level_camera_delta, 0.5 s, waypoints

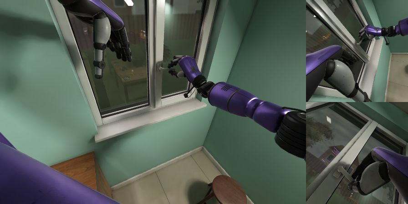R 137 363 954, -51 30 80, -20 -95 23, 15, tips 31 45 221, 36 84 215, 7 88 216, -22 91 213, -48 94 192. L -160 185 525, 0 100 0, -36 0 -93, 168, tips 26 19 216, 37 -182 218, 7 -183 219, -22 -184 213, -49 -181 180. Camera 1836, 0 59 81, 100 1 0

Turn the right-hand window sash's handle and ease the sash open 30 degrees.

R501473497503498498486t499546487i500497499m500500500r500500500l500500500 L500500498500500500500
